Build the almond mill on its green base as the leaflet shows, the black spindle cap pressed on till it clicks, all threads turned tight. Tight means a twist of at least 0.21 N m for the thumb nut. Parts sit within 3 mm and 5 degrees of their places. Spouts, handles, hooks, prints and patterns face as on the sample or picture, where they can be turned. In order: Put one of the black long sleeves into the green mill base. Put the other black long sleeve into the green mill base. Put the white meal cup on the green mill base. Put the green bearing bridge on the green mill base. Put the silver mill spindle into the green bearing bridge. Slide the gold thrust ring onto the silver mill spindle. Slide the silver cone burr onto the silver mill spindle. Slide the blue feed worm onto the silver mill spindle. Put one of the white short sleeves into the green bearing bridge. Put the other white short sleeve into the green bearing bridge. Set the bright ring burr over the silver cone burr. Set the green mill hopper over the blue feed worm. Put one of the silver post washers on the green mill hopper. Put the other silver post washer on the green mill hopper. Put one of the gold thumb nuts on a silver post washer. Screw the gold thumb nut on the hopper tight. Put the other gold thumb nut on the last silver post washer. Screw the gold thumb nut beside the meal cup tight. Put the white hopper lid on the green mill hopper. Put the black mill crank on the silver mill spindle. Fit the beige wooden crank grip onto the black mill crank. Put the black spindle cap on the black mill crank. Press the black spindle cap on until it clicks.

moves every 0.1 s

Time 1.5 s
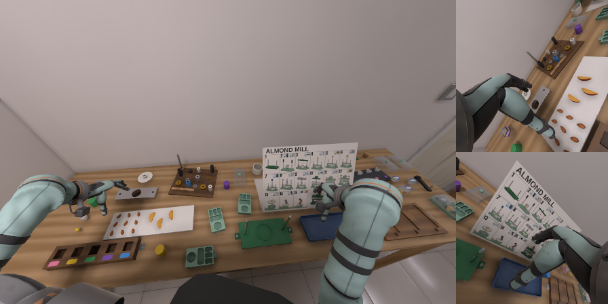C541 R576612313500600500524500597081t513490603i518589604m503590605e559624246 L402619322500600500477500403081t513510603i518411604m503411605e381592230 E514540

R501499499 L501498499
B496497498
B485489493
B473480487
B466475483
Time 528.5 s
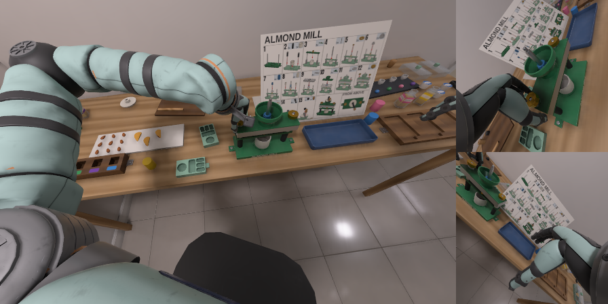C557 R598556292500600500489500599081t513490603i520588604m505589605e629519200 L507581327499600500453500412030t512488605i511428605m505464562e421532316 E517546

L500499486i502503500
L494499488i501505500
L490499489i501508500
L486499492i500511500
L483499498i499513500
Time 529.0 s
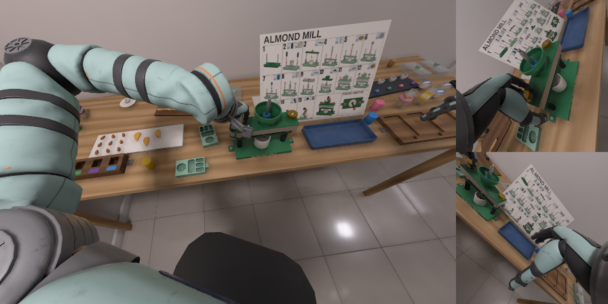C557 R598556292499600500489500599081t513490603i520588604m505589605e628519200 L505580321500600500452500412032t512489605i517425605m505464562e419530316 E517546

L482499505i497514500
L482499511i494514499
L486500516i493508499
L494502518i496498500
L504501515i496495500
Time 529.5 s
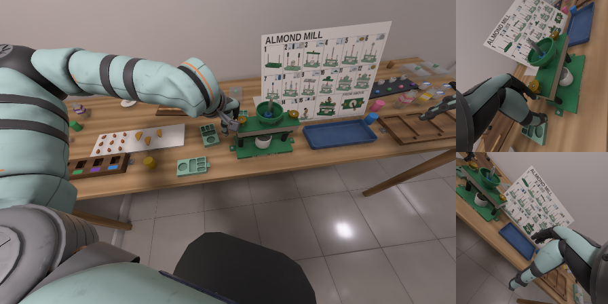C557 R598556292500600500489500599081t513490603i520588604m505589605e630520201 L500581326500600500453500412022t512488605i513444604m505464562e415531314 E517546

L511499509i497492501
L513499503i497491501
L513499499i498492500
L513499494i499495500
L510498490
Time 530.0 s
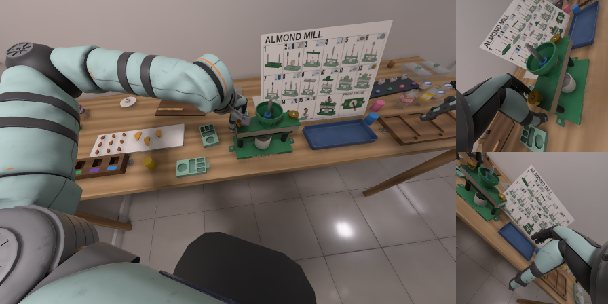C557 R598556292500600500489500599081t513490603i520588604m505589605e629519200 L506581328499600500454499411029t512488605i511430605m505464562e421532316 E517546

L505498487i500502500
L501498485i501505500
L495499487i502507500
L490499489i502510500
L485499492i501512500
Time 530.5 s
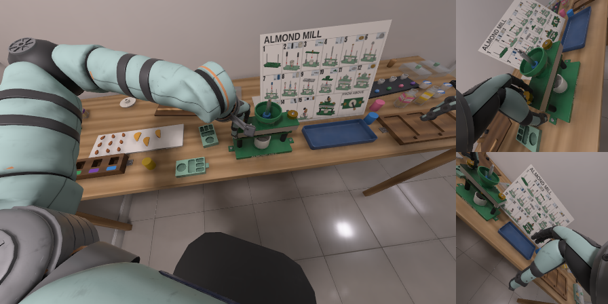C557 R598556291499600500489500599081t513490603i520588604m505589605e628519200 L506581322500600500453500412032t512489605i514425605m505464562e421531316 E517546

L482499498i499514499
L482499505i497515499
L482500511i494513499
L489500516
L497500516i496498500
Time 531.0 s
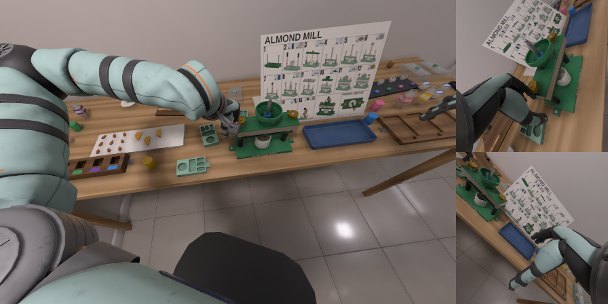C556 R598556292500600500489500599081t513490603i520588604m505589605e630520201 L500581325500600500453500412022t512489605i514444604m505464562e415531314 E517546

L505500512i497494501
L510499508i497493501
L512499503i498491501
L513499499i498492500
L513499494i499495500
